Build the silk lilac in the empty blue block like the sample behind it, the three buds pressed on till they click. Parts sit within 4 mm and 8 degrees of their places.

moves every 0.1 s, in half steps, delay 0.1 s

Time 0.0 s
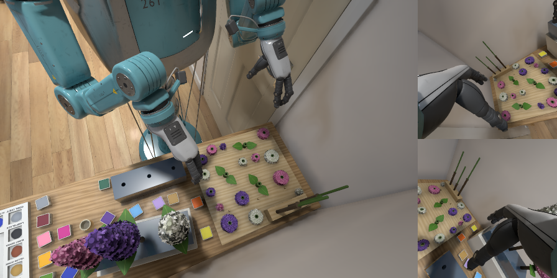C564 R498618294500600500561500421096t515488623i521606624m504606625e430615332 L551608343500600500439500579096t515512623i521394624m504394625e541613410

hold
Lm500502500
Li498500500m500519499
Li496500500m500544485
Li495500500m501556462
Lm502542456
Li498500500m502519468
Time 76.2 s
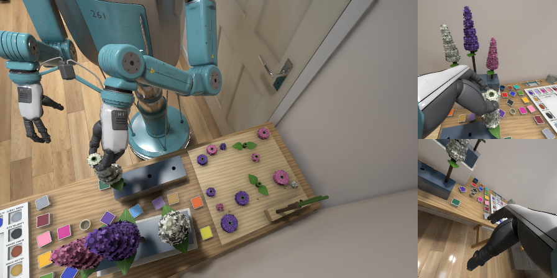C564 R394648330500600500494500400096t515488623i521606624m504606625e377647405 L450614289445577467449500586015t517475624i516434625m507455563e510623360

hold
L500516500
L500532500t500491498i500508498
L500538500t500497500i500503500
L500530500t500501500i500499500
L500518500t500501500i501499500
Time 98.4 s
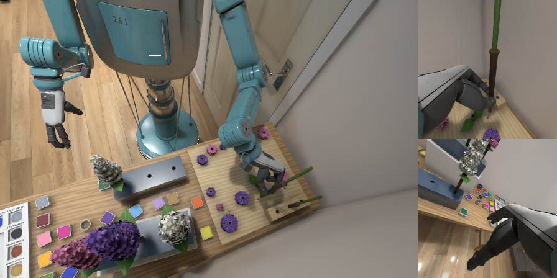C564 R410648326500600500492500400096t515488623i521606624m504606625e394647401 L557650283507576436401500489000t515465624i516444625m506456563e552632378

L401498522500540500500e507508522
L401498520500542500500e503508518
L401498520500542502500e497508516
L401498520500540502500e496508510
L401498520500540502500e494506506
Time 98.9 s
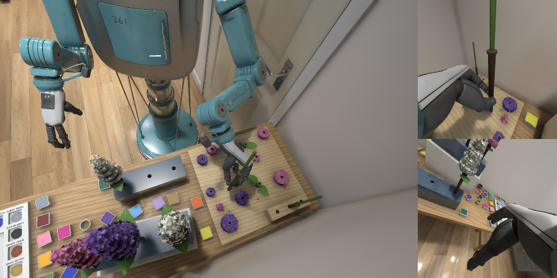C564 R410648326500600500492500400096t515488623i521606624m504606625e394647401 L533649287486577437402501522000t515465624i516444625m506456563e553634382

L401498518500540500500e492506502
L401498518500540500500e490504498
L401498518500540500500e490504496
L403498520500542500500e488504494
L401496518500542502500e484502489
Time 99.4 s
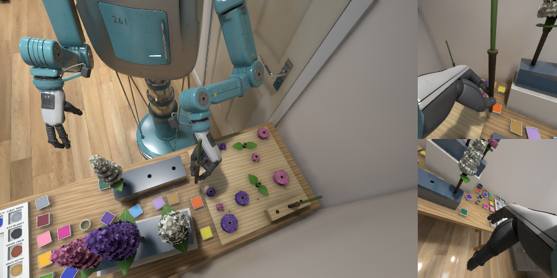C564 R410648326500600500492500400096t515488623i521606624m504606625e394647401 L506649293465577446417501555000t515465624i516444625m506456563e550635382

L401498518500540502500e481502485
L407498516500538500500e479500483
L417498517502534500500e481500483
L434498511500526502500e483498485
L452500508500520502500
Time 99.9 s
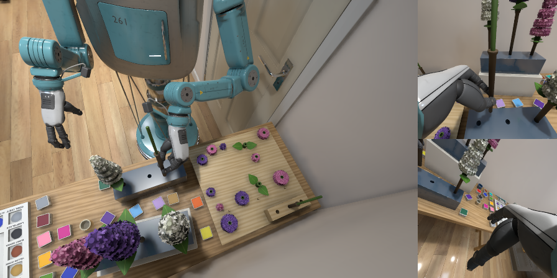C564 R410648326500600500492500400096t515488623i521606624m504606625e394647401 L478648298448577463442500582000t515465624i516444625m506456563e545636377

L470498505500512500500
L488498504500506500500
hold
hold
hold
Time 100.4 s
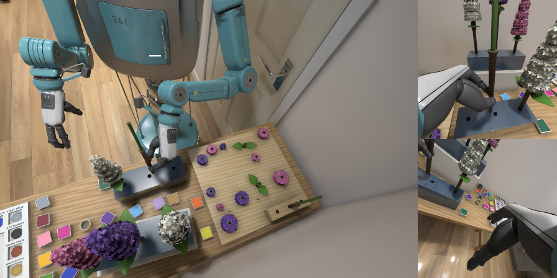C564 R410648326500600500492500400096t515488623i521606624m504606625e394647401 L473648299445577467449500586000t515465624i516444625m506456563e544635376

hold
L490510494502500500500
L480520489504500500500
L478524491504500502500
L486524495
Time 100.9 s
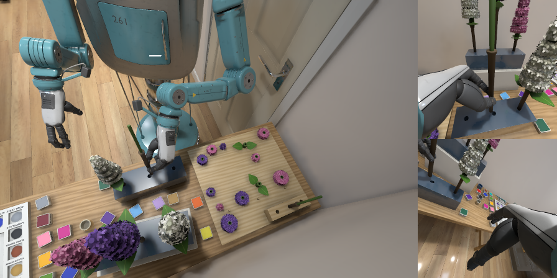C564 R410648326500600500492500400096t515488623i521606624m504606625e394647401 L471650298445577468449499586000t515465624i516444625m506456563e541636376

L496522498502500500500
L500518498
L500510500
hold
hold
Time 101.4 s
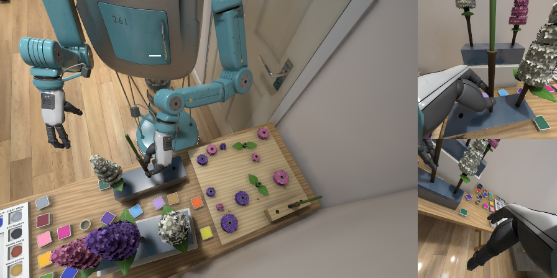C564 R410648326500600500492500400096t515488623i521606624m504606625e394647401 L469655297444577470449497586000t515465624i516444625m506456563e540637377

L500500500
hold
L500506500
L500518500
L500532500
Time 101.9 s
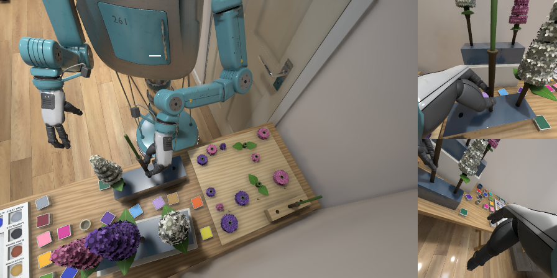C564 R410648326500600500492500400096t515488623i521606624m504606625e394647401 L469657297444577469449497586000t515465624i516444625m506456563e540637377

L500540500
L500538500t501493498i501507498
L500530500t499500500i500501500e502504506
L500518500t500501500i500499500e504500500
Lt500502500i500499500
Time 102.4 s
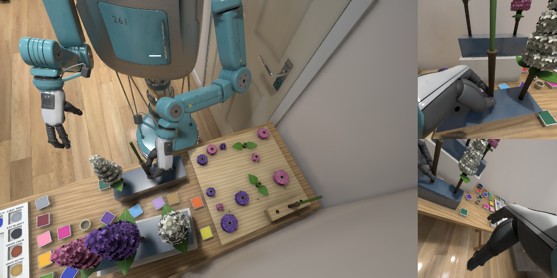C564 R410648326500600500492500400096t515488623i521606624m504606625e394647401 L469665297444577470449497586002t515467624i516443626m506456563e540639379

Lt501502500i500498500
Lt500502500
Li499498500
Li499497500m500501503
Lm500501507
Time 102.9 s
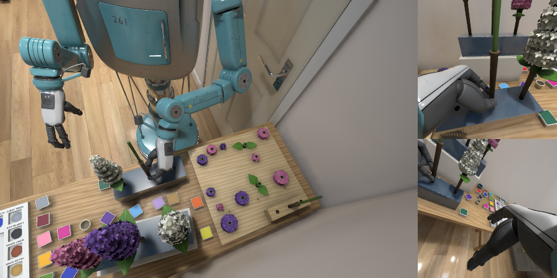C564 R410648326500600500492500400096t515488623i521606624m504606625e394647401 L469665297444577469449497586006t515469624i516440626m506456563e540639379

L504500502i500498500
L520496511
L537492519i500499500m500500502
L545490524m500500502
L539492522m500500502
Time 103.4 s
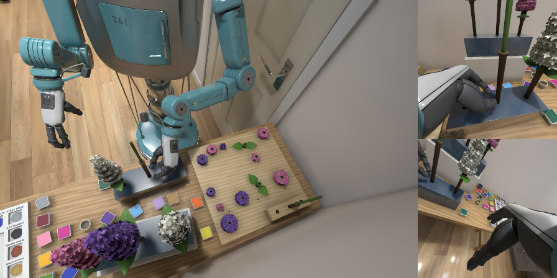C564 R410648326500600500492500400096t515488623i521606624m504606625e394647401 L474664300444577469449497586007t515469624i515437626m507457570e543638381

L522496513m500500502
Lm500500502
L500500500m500500502
Lm500499502
hold
B495498500
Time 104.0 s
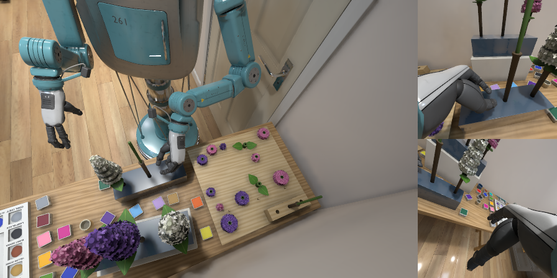C564 R410648326500600500492500400096t515488623i521606624m504606625e394647401 L478663302444577469449497586007t515469624i515437626m507457573e549637384

B484493501
B472488502
B467485502
B472488501
B486494501
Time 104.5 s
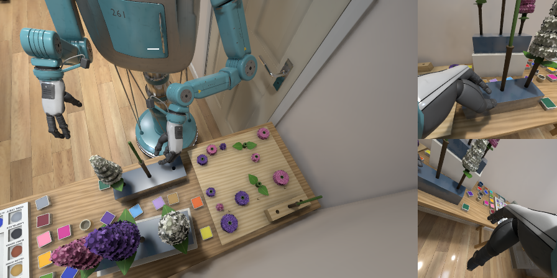C564 R406648337500600500493500400096t515488623i521606624m504606625e390647411 L475663313444577469449497586007t515469624i515437626m507456574e545637395

hold
hold
hold
hold
hold
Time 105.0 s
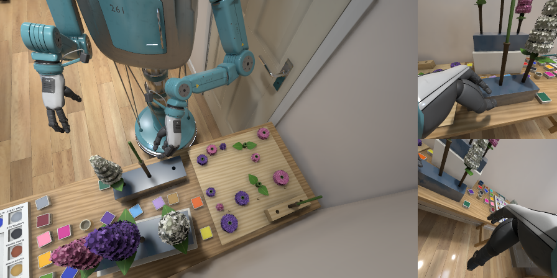C564 R405648340500600500493500400096t515488623i521606624m504606625e389647415 L474663316444577469448497586007t515469624i515437626m507456574e544637399

hold
L510502504500492500500t500502500i500498499
L522502509500482500500t500505500i500496499
L530502513502476498500
L536502513502472498500
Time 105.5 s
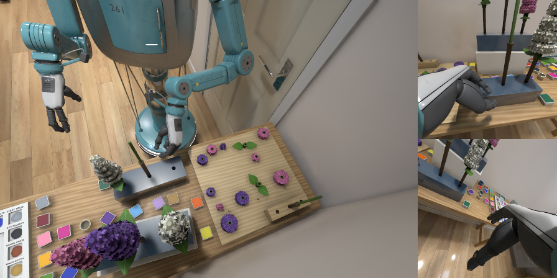C564 R405648340500600500493500400096t515488623i521606624m504606625e389647415 L477664317447577465442497581011t515472624i516435625m507456574e543639402

L541504516502466498500
L547504520502464498500
L549504520502462498500i500499501e493510524
L549506520502462498500e493508520
L551506520502462498500
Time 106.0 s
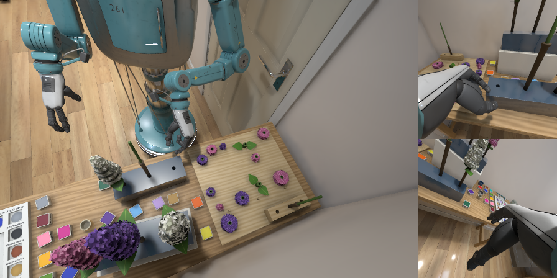C564 R405648340500600500493500400096t515488623i521606624m504606625e389647415 L489665322461579452420497559014t515474624i515432625m507456574e541642408

L553506520502464498500
L557506520502464498500
L559506520502462498500
L561506522502462498500
L563506522502462496500e501504514
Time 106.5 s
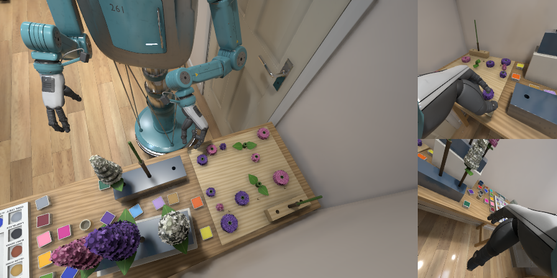C564 R405648340500600500493500400096t515488623i521606624m504606625e389647415 L503666326478580444406496533015t515474624i516432626m507456574e539644413

L567508525502464496500e505500514
L573508525502462498500e507500516
L579508527502462498500
L583508527502462498500
L589508529502464498500e505500530
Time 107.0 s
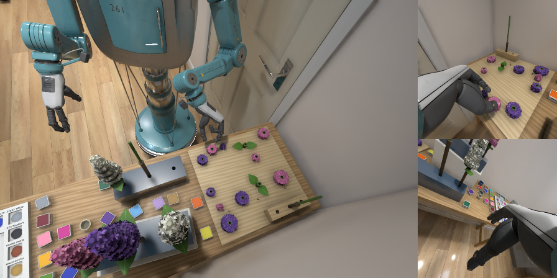C564 R405648340500600500493500400096t515488623i521606624m504606625e389647415 L522668333499581441400498499015t515474624i516432626m507456574e540644418

L593508532502466498500e503502536
L595510532502468498500
L591510530502472498500
L573506523500480498500
L551504518500488498500
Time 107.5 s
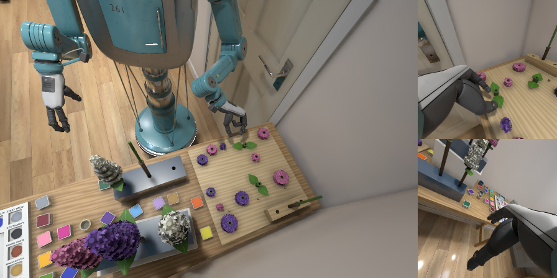C564 R405648340500600500493500400096t515488623i521606624m504606625e389647415 L547670342516582445405499470015t515474624i516432626m507456574e543643426

L526502509
hold
hold
hold
hold
L504514488
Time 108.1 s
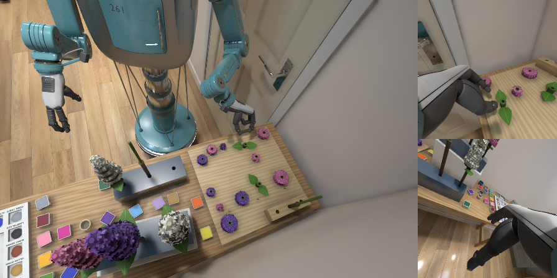C564 R405648340500600500493500400096t515488623i521606624m504606625e389647415 L554671344520582446406500465015t515474624i516432626m507456574e545642428

L509528474
L513542466e497502474
L513546466e495502472
L509540474e493502480
L505530486500500500500t501498501i500504500e492502490
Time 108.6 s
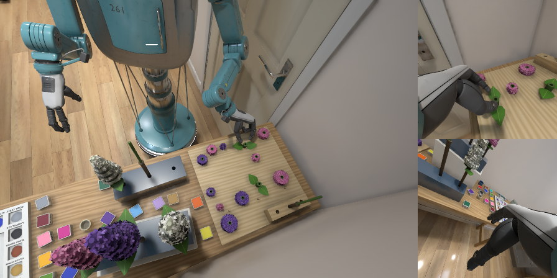C564 R405648340500600500493500400096t515488623i521606624m504606625e389647415 L557679338520582446406500465015t515474624i516432626m507456574e544643424

L502518496t501496501i500506500e496500496
L500508500t500495500i500506500
Lt500494500i500506500
Lt500494500i501506500
L500500500t500495500i501507500
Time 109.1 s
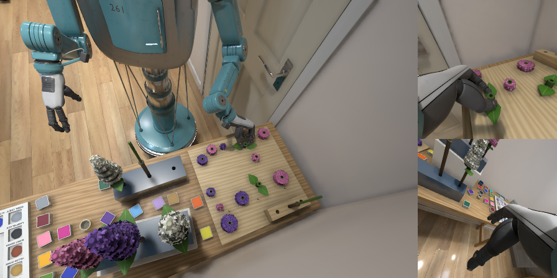C564 R405648340500600500493500400096t515488623i521606624m504606625e389647415 L557683336520582446406500465006t515469625i515439626m507456574e543643423

Lt500496498i501505498
Lt500492497i501509496m500500497
Lt501488496i502512495
Lm500500497
L500488500t502488496m500500497
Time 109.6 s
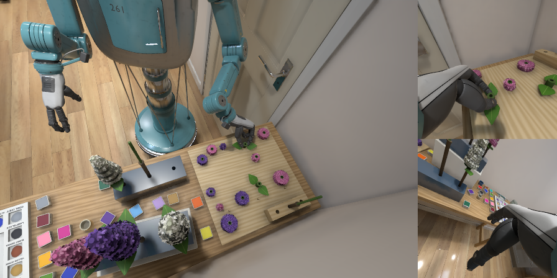C564 R405648340500600500493500400096t515488623i521606624m504606625e389647415 L557683336520582446406500465004t515468624i516441625m507456572e543643423

L500466500m500500497
L492440496500504500500m500500497
L474418489500514500500e517492485
L455410482500524500500i501512496m500500497e519490479
L441416476500532500500e513490472
